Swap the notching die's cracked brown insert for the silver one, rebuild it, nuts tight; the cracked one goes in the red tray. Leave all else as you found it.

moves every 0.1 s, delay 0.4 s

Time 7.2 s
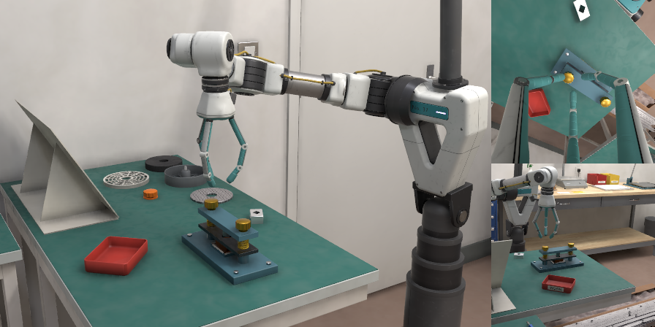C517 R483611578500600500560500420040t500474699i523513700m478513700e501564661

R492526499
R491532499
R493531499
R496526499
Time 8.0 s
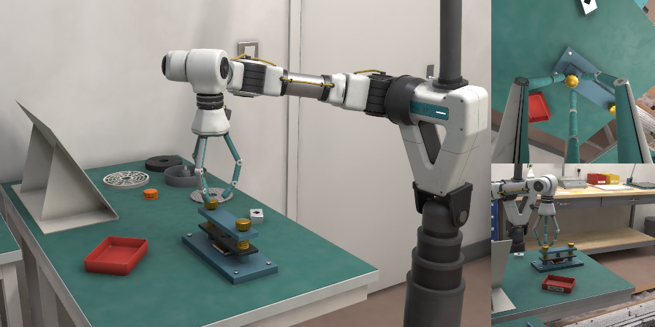C517 R480621577500600500560500420040t500474699i523513700m478513700e501566662

hold
Rt500503500i497499500m503498500
Rt500505500i495498500m505497500
Ri495497500
Rt500505500i495497500m505497500
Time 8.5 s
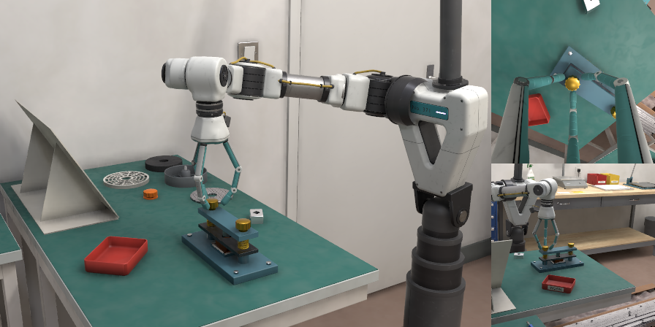C517 R480624577500600500560500420040t500474699i523513700m478513700e500568662

Rt500501500i495497500m501500500
Rt500499500i495497500
Rt500505498i494496497m507495497
Rt500513496i486492494m516490494
R501499500500499500500t500516495i483491493m519489493
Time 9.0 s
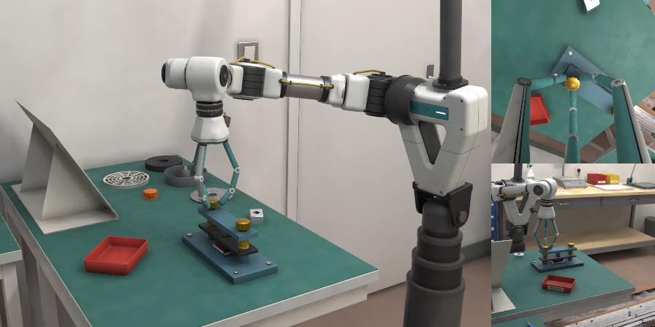C517 R479624577500600500560500420030t500478700i518510700m482511700e500568662

R501498500500494501500
R501498500500488501500t500514496
R502498500500483500500m517488494
R502498499500480500500i484490494
R501498499500477500500
R501498499500473500500m519490493
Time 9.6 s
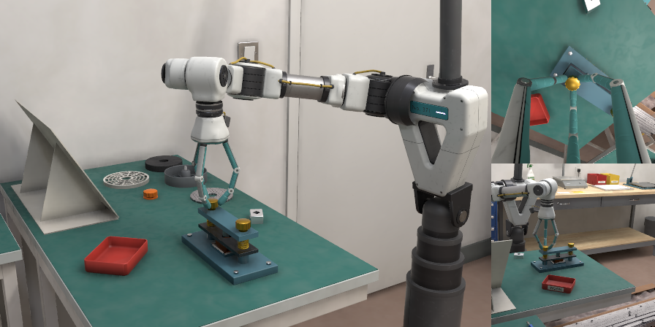C517 R479624577500600500561500421026t500480699i516509699m483510699e500568662

R501498499500468500500
R501499499500461500500t500515495i482488492m521489492
R502499499500450501500t500517495i479486491m523487491
R502499499500439501500t500519494i477485490m525486490
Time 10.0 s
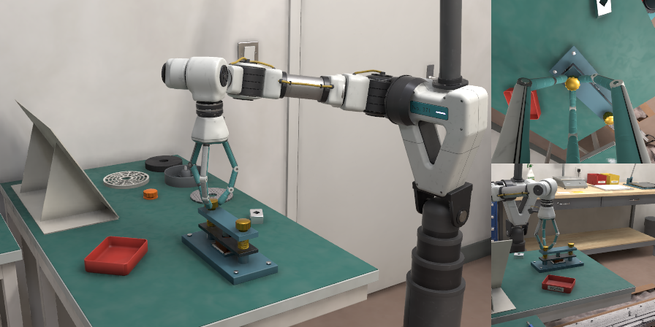C517 R480624577500600500576500435026t500480699i515510699m482509699e500568662

R502499499500431501500
R502499499500428500500
R502499499500426500500i476486490
R502499499500426500500
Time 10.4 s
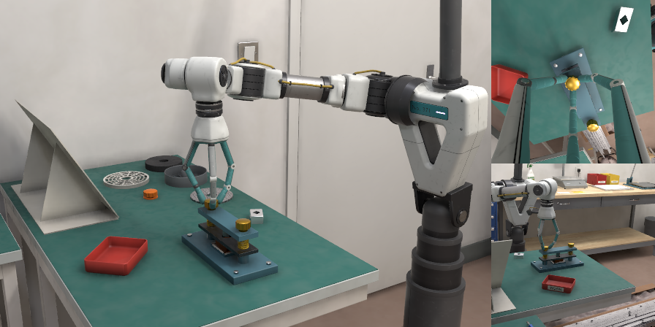C517 R479624577500600500593500463026t500480699i516509699m483510699e500568662

R502499499500426500500
R502499499500426500500
R502499499500426500500
R503499499500426500500
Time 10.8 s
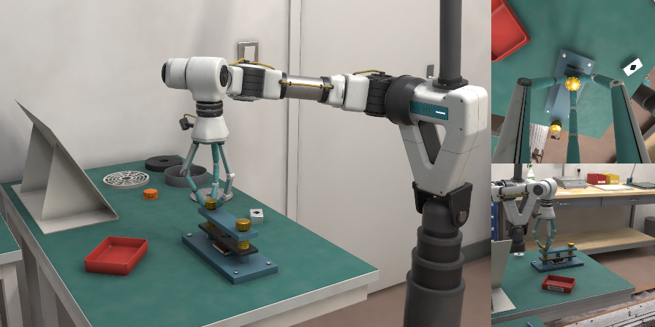C517 R479624578500600500590500544025t500480699i516509699m484510699e500569662

R503499499500426500500
R503499499500426500500
R503500499500426500500
R503500500500426500500e500499502
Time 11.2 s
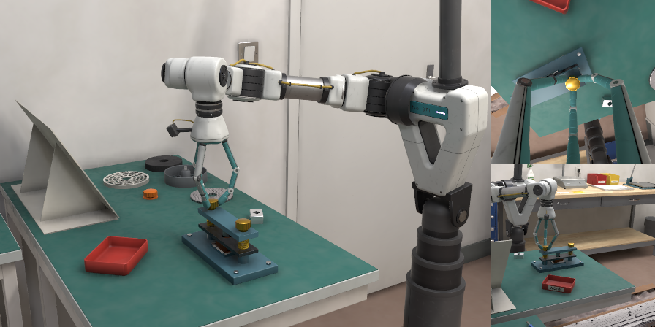C517 R479624577500600500530500595025t500480699i516509699m484510699e500569662

R503500500500426500500
R503500500500426500500
R503500500500426500500
R502500500500426500500
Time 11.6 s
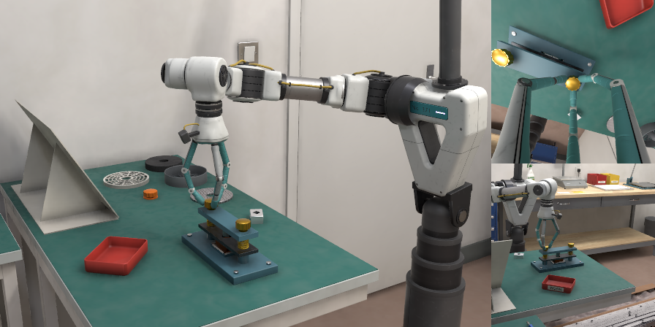C517 R479624577500600500452500588025t500481698i516510699m484510699e500570662

R502500500500426500500t500517495i476484490m524484490
R502500500500426500500
R502500501500426500500
R502500501501430500500
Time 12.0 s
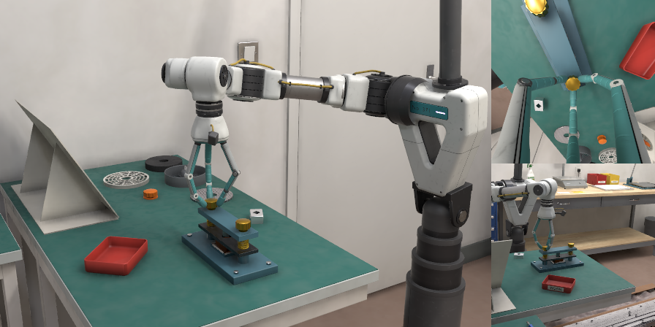C517 R479624577500600500404500526025t500481698i515510699m483510699e500569662

R502500501501449500500
R502500501501471500500
R501500501500488500500
Ri477484490m525486490
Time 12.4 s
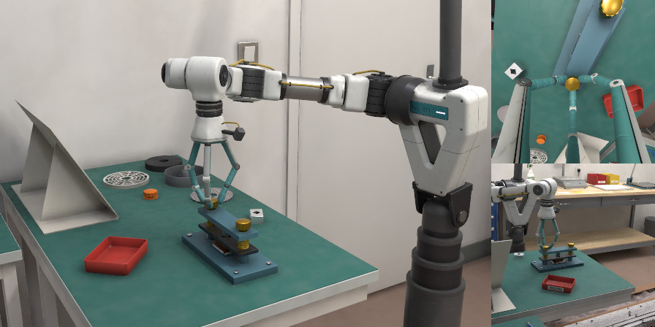C517 R479624577500600499414500449025t500480699i515510699m483509699e500570662

hold
hold
hold
R502500501500503500500t500509498i488492496m513493496
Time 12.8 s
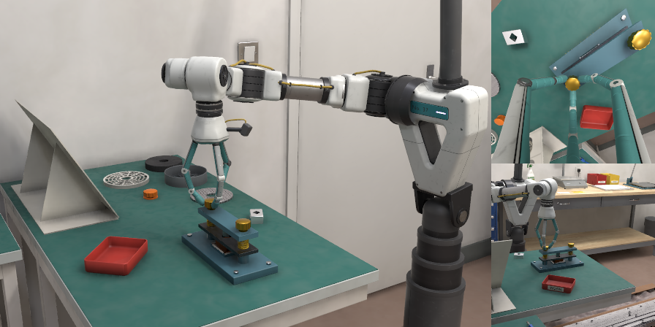C517 R479624577500600500444500417025t500480699i515510699m483509699e500570662

R501500501500508500500t500501500i500500501m500500501
R501500501501517500500t500499500i501500500m499500500
R501501500501529500500t500498500i501501500m499500500
R501501500501544500500t500498500i501501499m498500499
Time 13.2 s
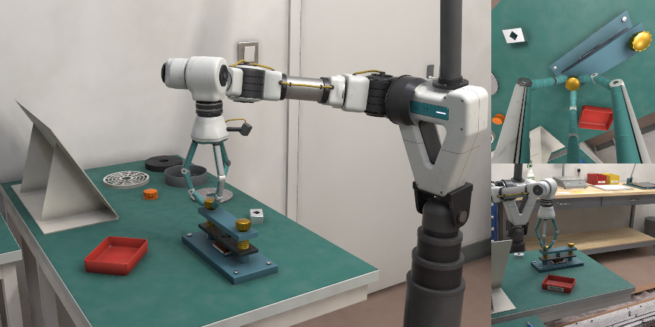C517 R479624577500600499446500416025t500480699i515509699m483510699e500570662

R502500500500557500500t500497500i501501500
R502498500500566500500t500497500i502502500m497501500
R502498500500570500500t500499500i502501500
R501498500500572500500m498501500
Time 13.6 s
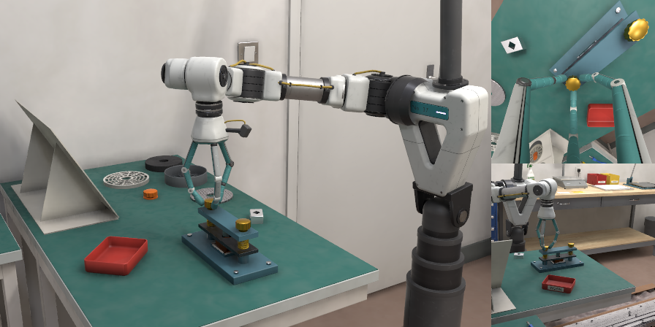C517 R479624577500600500434500425030t500478699i518510700m482512700e500570662

R501499500500572500500t500499500i503501500m498501500
R501498500500572500500e500497501
R502499500500572500500
R502498500500572500500
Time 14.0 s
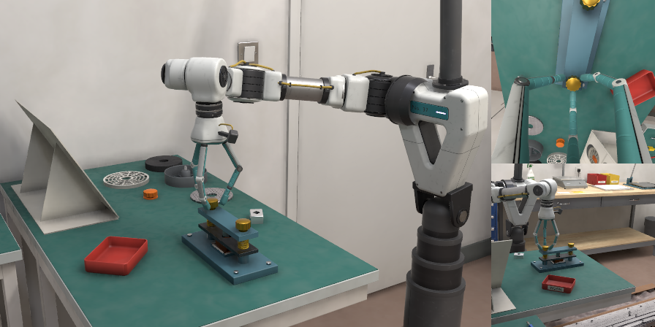C517 R479624577500600500402500481036t500475699i520512700m479512700e500570662

R502499500500572500500
R502499500500572500500
R502499499500572500500
R502499499500571500500
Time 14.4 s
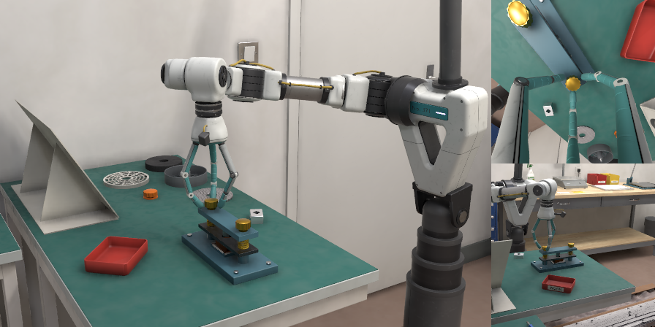C517 R479624577500600500423500564039t500474699i523513700m477513700e500569662

R501499499500571500500
R501499500500572500500
R501499500500572500500
R502499500500572500500
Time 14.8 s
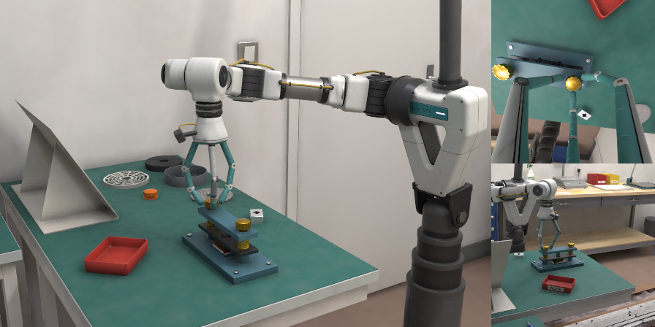C517 R479624577500600500491500600040t500474699i523513700m477513700e500569663

R502498500500572500500
R502498500500572500500
R502499500500572500500
R502499500500572500500e500497498
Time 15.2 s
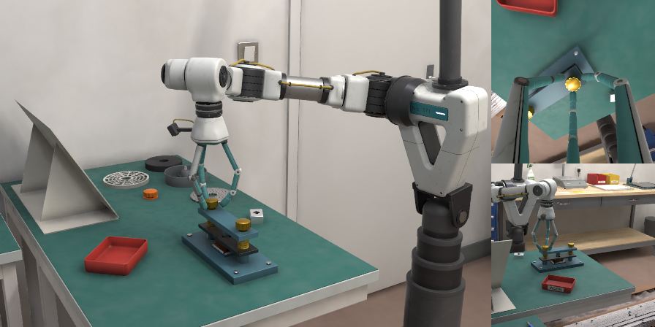C517 R479625577500600499564500577040t500474699i523513700m477513700e500569663

R502499500500572500500
R501498500500572499500
R501498500500572499500
R501499500500572499500
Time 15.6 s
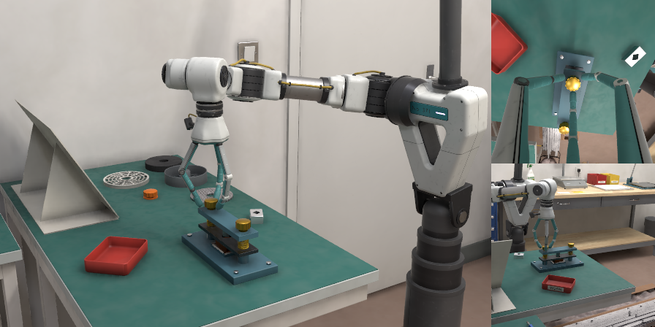C517 R479624577500600499600500509040t500474699i523513700m477513700e500569663

R502499499500572500500
R502499499500572500500
R502499500500568500500
R502499500500550500500
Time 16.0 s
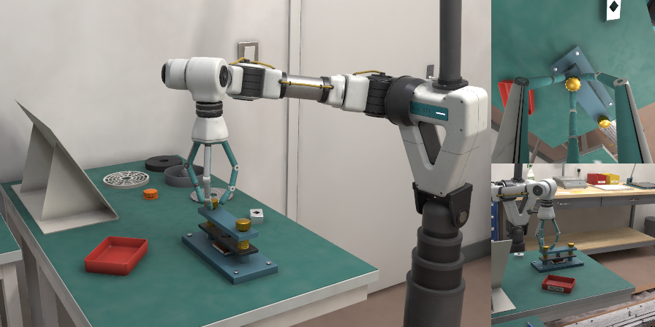C517 R479624577500600500577500436040t500474699i523513700m477513700e500568663

hold
hold
hold
R501498500500501500500
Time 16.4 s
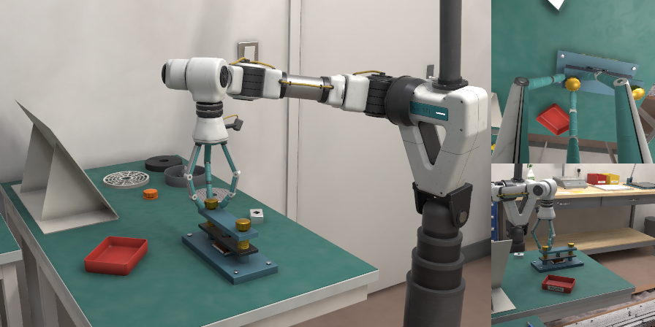C517 R479625577500600500511500401040t500474699i523513700m477513700e500568663

hold
Rt500504501i495497500m505497500
R502499500500498500500
R502499500500496500500t500504500i495497500m505497500
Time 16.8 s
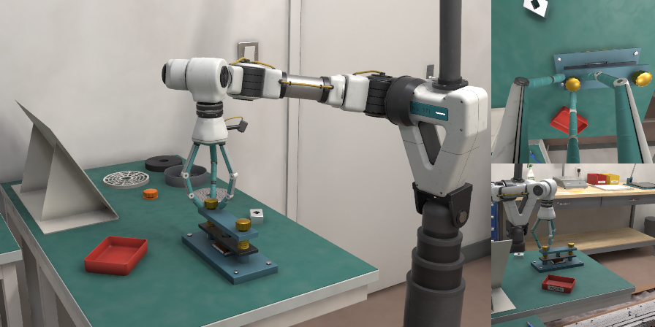C517 R479625577500600500494500400040t500474699i523513700m477513700e500568663

R502499500500494500500t500506500i495497500m505497500
R501499500500490500500t500506500i495497500m501500500
R501499500500484500500t500501499i497498499m503499499
R501499499500475500500t500507497i490494496m511494496
R501499499500465500500t500512495i483489493m519490493
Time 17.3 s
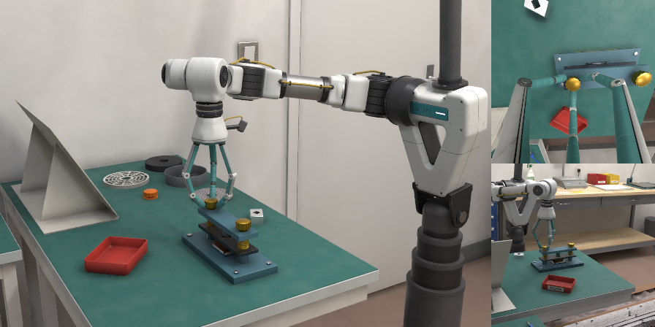C517 R479624577500600500495500400030t500478700i518511700m481511700e500568663

R502498500500453501500i485490494m517492494
R502498500500441501500m516493495
R502498500500433501500t500511497
R502498500500428500500i485489494
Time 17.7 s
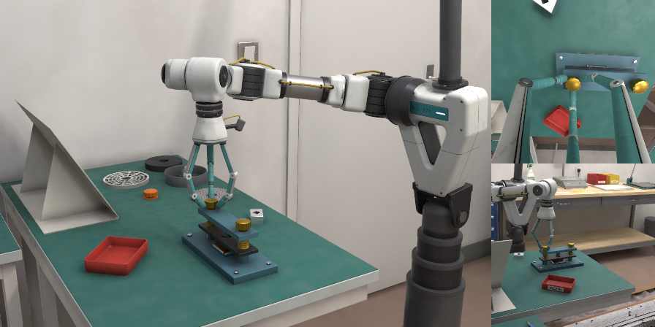C517 R479624577500600500507500400028t500480700i517511700m481510700e500568663

R502498499500426500500m517493494
R502498499500426501500e500500498
R502498499500426501500t500512496m518493494
R502498500500426501500
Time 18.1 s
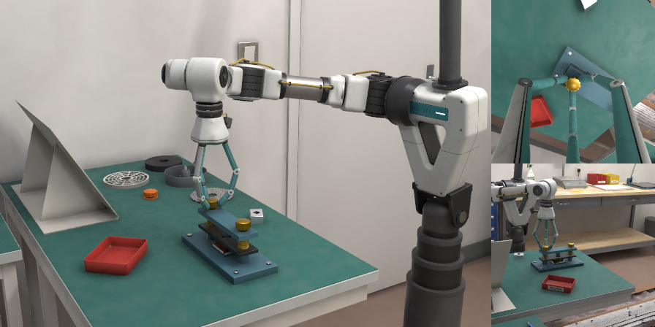C517 R479625577500600500563500423026t500481699i516510700m482509699e500569663

R502498500500426501500i484489493
R502498500500426500500m517492494
R502498500500425500500
R502498500500425500500t500511497i485490494m515493495
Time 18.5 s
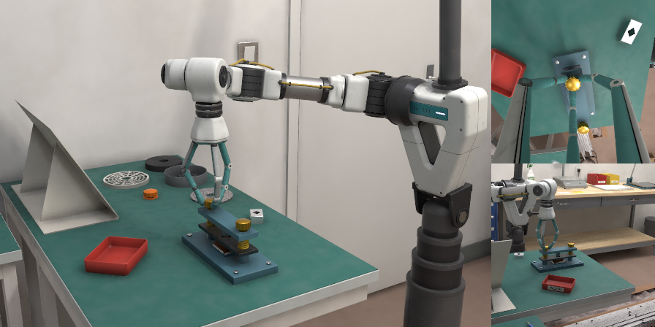C517 R479624577500600500600500492026t500481699i516510700m483509699e500569663

R502498500500425501500
R502498500500426501500
R502498500500426501500
R502498500500426500500
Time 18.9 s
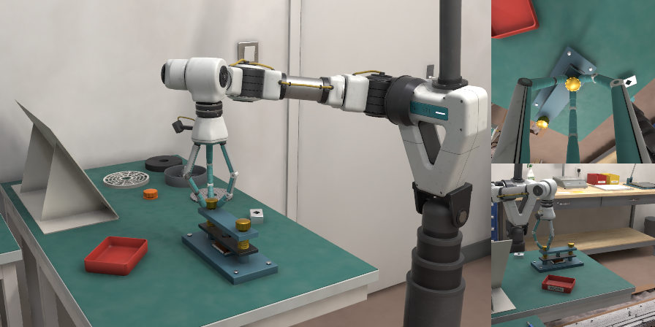C517 R479625577500600500581500559026t500481699i516509699m483509699e500569662

R502498500500426500500
R502498500500426500500e500499500
R502498500500426500500
R502498500500425500500
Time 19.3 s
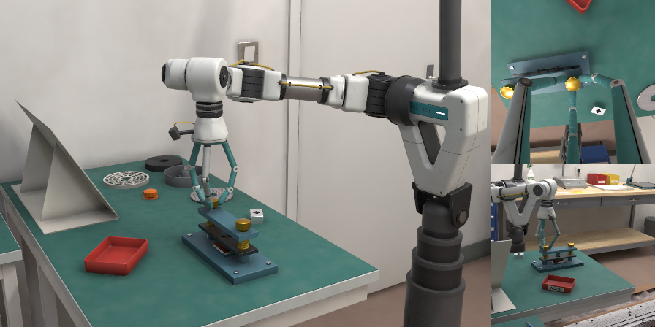C517 R479624577500600500503500600026t500481699i517510699m483509699e500570662

R502498500500425500500
R502498500500425500500
R502498500500426501500
R502498500500426501500
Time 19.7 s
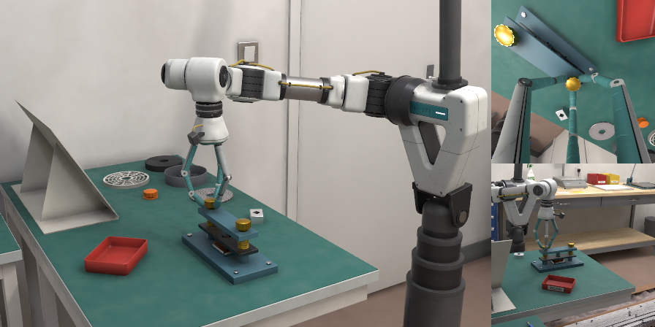C517 R479624577500600500430500571026t500481699i517510699m483509699e500569662

R502498500500426500500
R502498500500426500500
R502498500500438500500
R502498500500459500500
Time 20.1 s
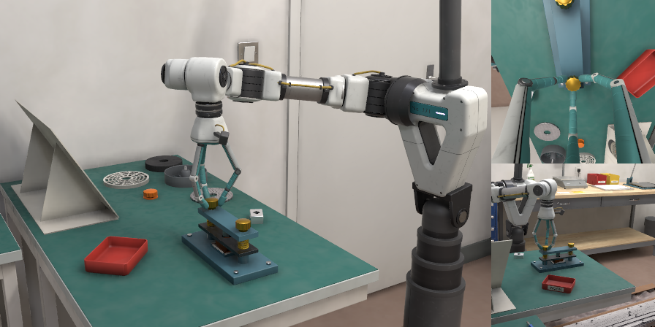C517 R479624577500600500400500497026t500481699i517510699m483509699e500570662

hold
Ri485489494m517493495
hold
Rt500512497i484488494m518492494
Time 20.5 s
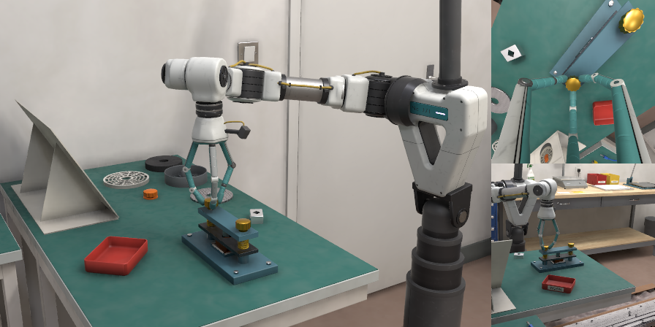C517 R479624577500600500431500427026t500481699i516510699m483510699e500570662

Rt500509498i488491496m513494496
R502498500500503500500t500503499i496497499m505498499
R502498500500507500500t500499500i501500500m499500500
R502498500500517500500t500498500i501501500m499501500
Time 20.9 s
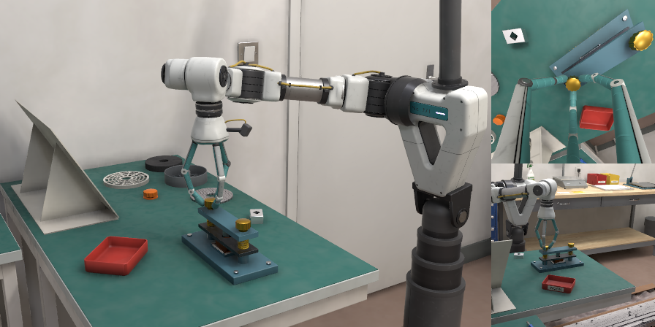C517 R479624577500600500445500416026t500481699i516510699m483510699e500570662

R501498500500528500500t500498500i501501500m499501500
R501498500500543500500t500498500i502501500m498501500
R501499500500556500500t500496500i504502500m496501500
R501499500500565500500
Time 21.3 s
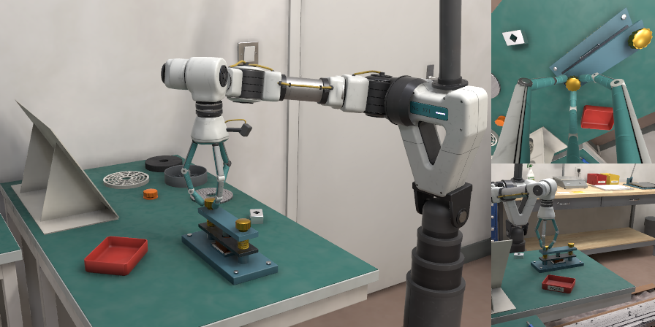C517 R479624577500600500442500419029t500480699i518511700m482511700e500570662

R502499500500570500500t500497500e500498500
R502499500500571500500
R502498500500572500500
R502499500500572500500
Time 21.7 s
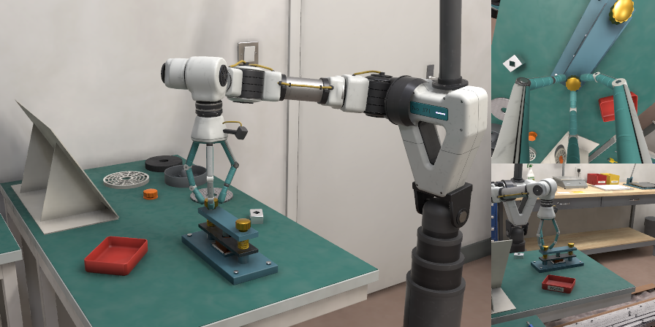C517 R479624577500600500411500454036t500476699i521512700m478512700e500570662

R501499499500572500500
R501499499500572500500
R502499499500572500500
R502499500500572500500
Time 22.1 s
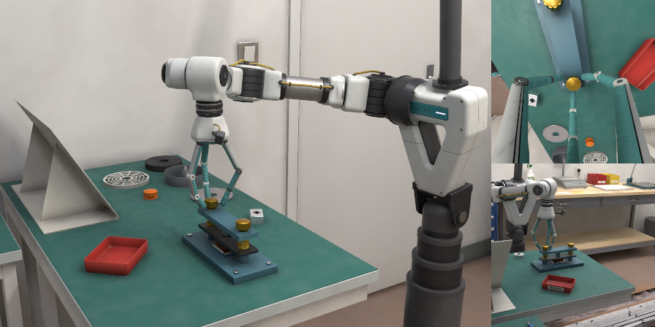C517 R479624577500600500404500529039t500474699i522513700m477513700e500569663

R502499500500571500500
R501499500500571500500
R501499500500572500500
R502499500500572500500e500498500
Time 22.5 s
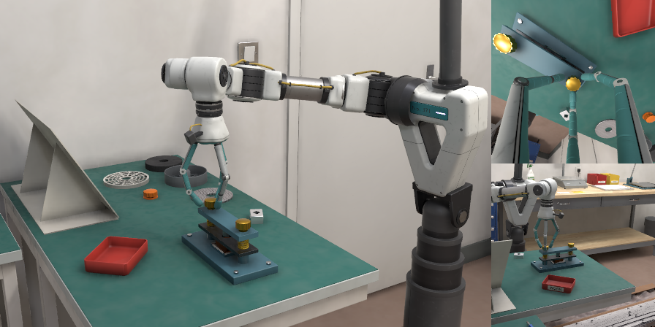C517 R479624577500600500453500589039t500474699i522513700m477513700e500569662

R502499500500572500500
R502498500500572500500
R501498500500572500500
R501498500500572500500
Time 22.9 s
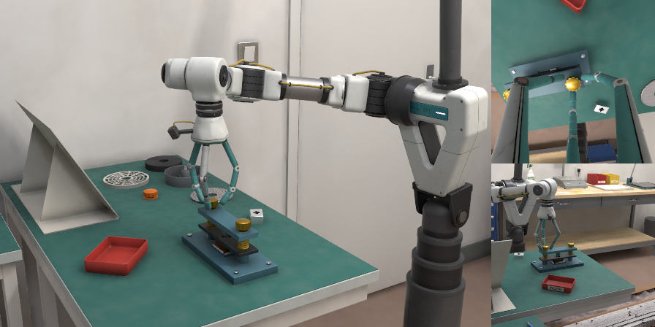C517 R479624577500600500529500596039t500474699i522513700m477513700e500570662

R501499500500571500500
R502499500500571500500
R502499500500571500500
R502499500500572500500
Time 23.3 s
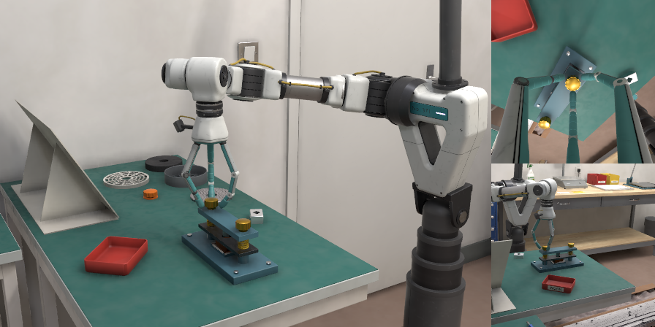C517 R479624577500600500588500547039t500474699i522513700m477513700e500569663

R501498499500572500500
R501498499500572500500
R501498499500572500500e501497500
R502499500500572500500
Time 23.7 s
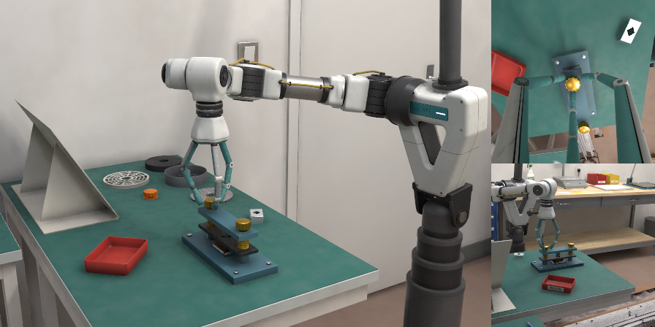C517 R479624577500600500596500471039t500474699i522513700m477513700e500569663

R502499500500568500500
R502499500500550500500
hold
R502499500500512500500
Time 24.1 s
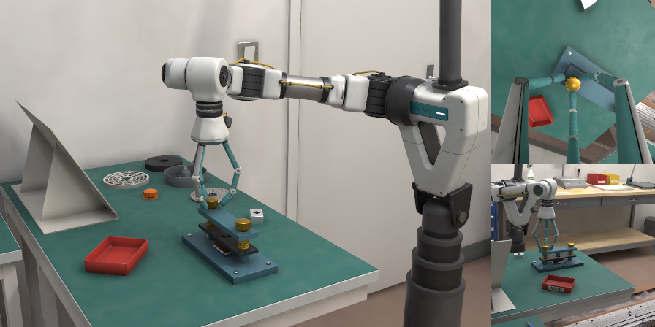C517 R479624577500600500547500412039t500474699i522513700m477513700e500568662

hold
hold
hold
hold
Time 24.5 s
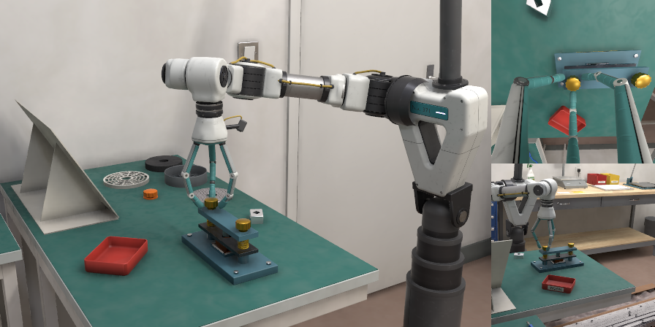C517 R479624577500600500497500400039t500474699i522513700m477513700e500568663

R501498500500499500500t500504500i495497499m505497499
R501498500500498500500
R501498500500495500500t500504501i495497500m505497500
R502499500500492500500t500504500i496498500m504498500
R502499500500486500500t500505500i501500500m500501500
R502499500500480500500t500506500i501500500
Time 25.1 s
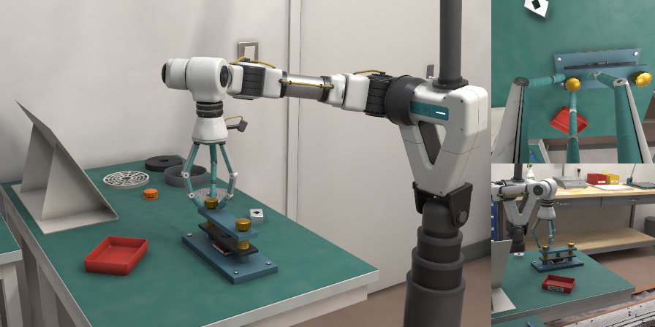C517 R479624577500600500495500400038t500475699i522512700m478512700e500568663

R502499500500470500500t500505498i492495497m509496497
R501498499500459500500t500510496i483490494m518490494
R501499499500447500500t500516494i477487492m525486491
R501498499500437500500i479488492
